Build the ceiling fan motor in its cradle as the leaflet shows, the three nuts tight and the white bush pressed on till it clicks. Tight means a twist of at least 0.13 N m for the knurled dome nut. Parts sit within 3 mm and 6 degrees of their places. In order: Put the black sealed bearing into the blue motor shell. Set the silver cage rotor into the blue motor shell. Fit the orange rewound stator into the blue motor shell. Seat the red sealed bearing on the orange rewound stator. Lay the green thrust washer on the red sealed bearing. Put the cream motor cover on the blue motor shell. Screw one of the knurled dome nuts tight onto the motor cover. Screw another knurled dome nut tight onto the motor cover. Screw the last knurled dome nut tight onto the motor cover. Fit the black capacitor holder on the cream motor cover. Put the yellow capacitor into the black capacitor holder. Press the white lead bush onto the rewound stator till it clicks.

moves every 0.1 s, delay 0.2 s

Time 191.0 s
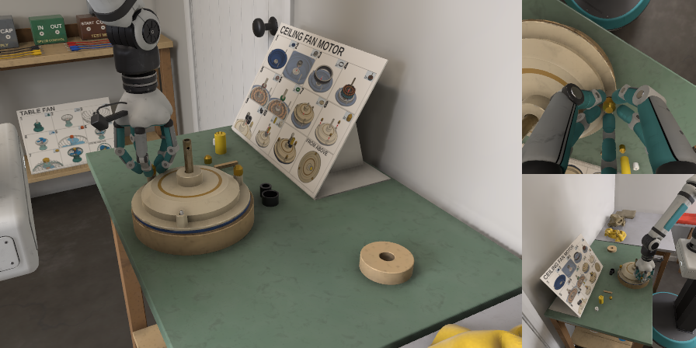C527 R447602463500600500487500599023t500480646i519494646m511515646r489516646l481494647e416460407

R499499499500448500500
R500499499500448500500
R500499499501449500500
R500499499501449500500
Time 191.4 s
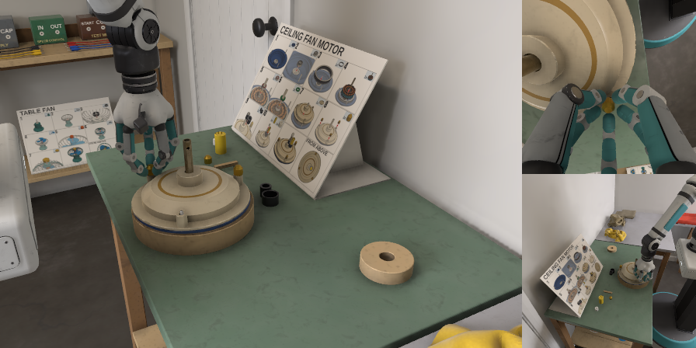C527 R447602463500600499427500568023t500480646i519494646m511515646r489516646l481494647e416460407

R500499499500448500500
R500499499500448500500
R499500499500449500500
R499500499500449500500
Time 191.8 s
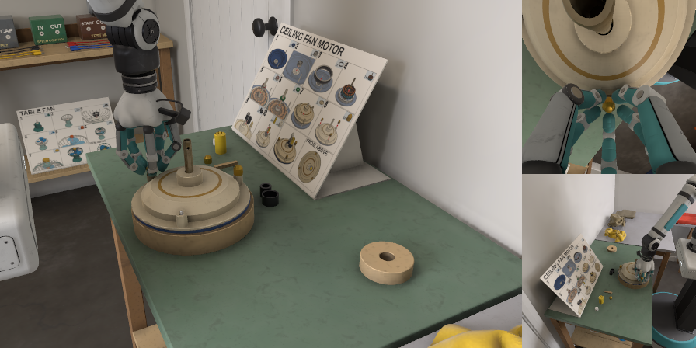C527 R447602464500600500400500497023t500480646i519494646m511515646r489516646l481494647e416460407

R499499499500462500500
R500499499500483500500
hold
hold
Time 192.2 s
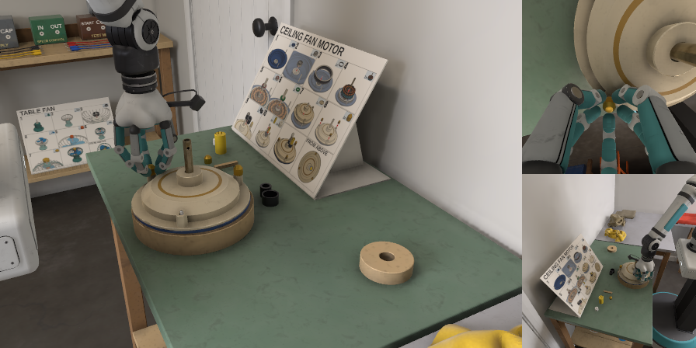C527 R447602464500600499429500429023t500480646i519494646m511515646r489516646l481494647e416460407

hold
R500500498t500503500i497501500m498498500r502497500l504501500
R500500498501500500500t500504500i496501500m498497500r503496500l505501500
R500501498t500504500i496501500m497497500
R500501499501504500500t500504500i496501500m497496500r503496500l505502500
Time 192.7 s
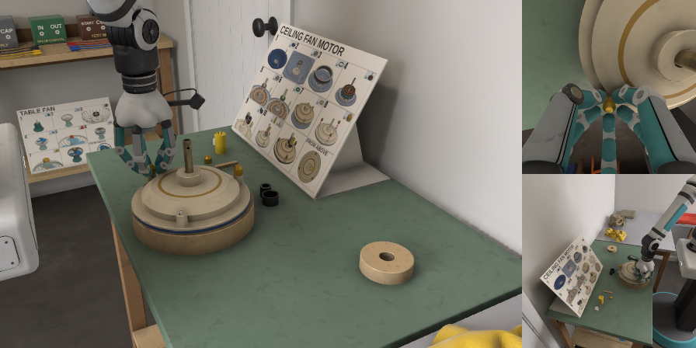C527 R447602464500600499435499424022t500480646i518494646m511515646r489515646l482494647e416460407

R500500499500522500500t500499500i496501500r503496500l503501500
R500499498500542500500t500499500i499500500r500500499l500500499
R500500499500551500500t500507497i491504495m495493495r506491494l510503494
R500500499500552500500t500514493i482507488m489485488r511484487l520506487
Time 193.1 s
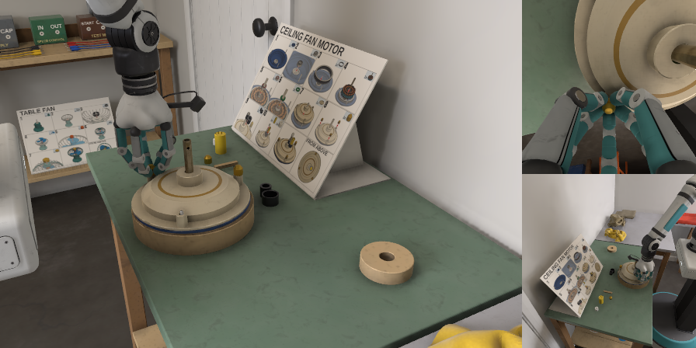C527 R447603463500600500425500434015t500484647i515495647m509512647r491512648l485496648e417460407

R501499499500552500500t500519488i475509481m485480481r516477481l528508480
R501499499500553500500m485480482l527507481
R501498499500553500500i477507483m485481483l527505482
R501498499500553500500t500516490r513477482
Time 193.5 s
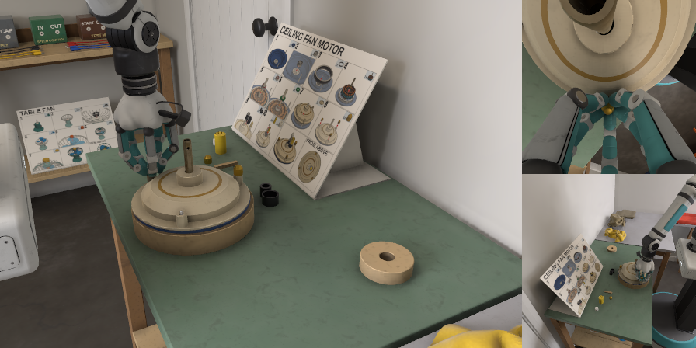C527 R447603463500600500400500506011t500486646i513496646m508510645r493512646l486498646e417461407

R501498499500553500500l526503482
R501498498500552500500
R501498498500552500500
R501498498500553500500
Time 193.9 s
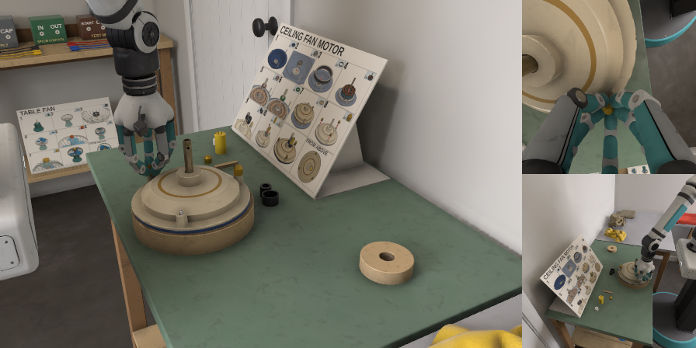C527 R447603464500600500428500569010t500486645i513496645m508509645r494512646l486498646e417461408

R500498498500553500500m484483484
R500498498500553501500
R500498497500552501500m483483483r512477482l526503482
R500498497500552500500
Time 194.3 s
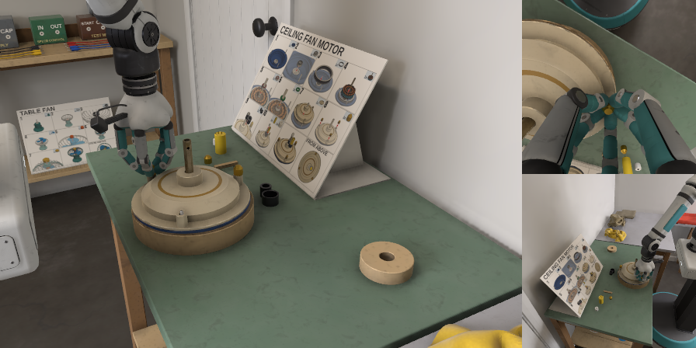C527 R447603464500600500509500600010t500486645i513496645m508509645r494512646l486498646e417461408

R500497497500553500500
R500497497500553500500
R499498498500551500500
R499498498500546501500
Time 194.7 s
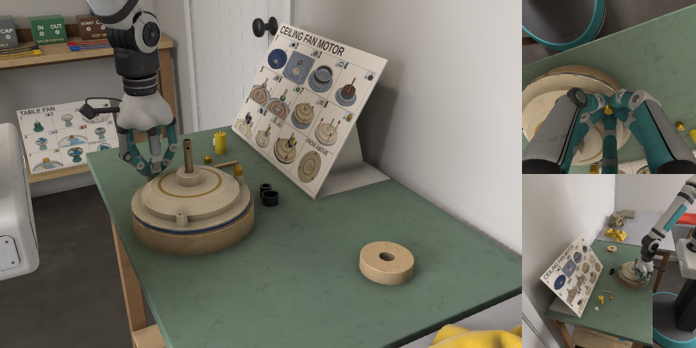C527 R447603464500600501570500571010t500486645i513496645m508509645r494512646l486498646e417461407

R499497498500542501500
R499498498500540500500
R499498498500540500500m481484483r512477482l527501482
R499497498500540500500
